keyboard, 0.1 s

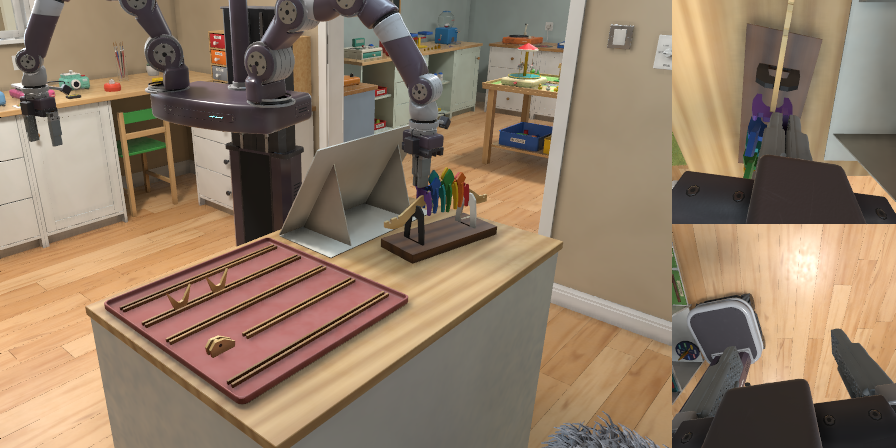R -844 452 1709, 0 100 0, -87 0 50, 94. L 206 478 1404, 0 100 1, -58 0 81, 6. Base. Camera 650, 0 39 92, 100 0 0

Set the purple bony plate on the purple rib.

L> a1 z10
